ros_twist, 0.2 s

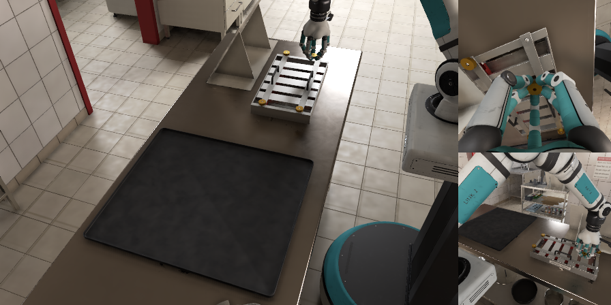R 520 -368 108, -1 1 -100, -30 95 1, 21, tips 0 -19 146, 17 -6 146, 11 15 146, -11 15 146, -17 -6 146. Base. Camera 296 1046 933, 28 -66 -69, -93 -36 -4

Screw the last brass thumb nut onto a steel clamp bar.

twist: {linear: {x: -0.001, y: -0.200, z: -0.052}, angular: {x: -0.01, y: 0.00, z: 0.73}}
gripper: {position: 0.007}
thumb: {thumb_x: 0.000, thumb_y: 0.000, thumb_z: 0.000}
index: {index_x: 0.000, index_y: 0.000, index_z: 0.000}
middle: {middle_x: 0.000, middle_y: 0.000, middle_z: 0.000}
ring: {ring_x: 0.000, ring_y: 0.000, ring_z: 0.000}
little: {little_x: 0.000, little_y: 0.000, little_z: 0.000}
cmd_vel: {linear: {x: 0.000, y: 0.000}, angular: {z: 0.00}}
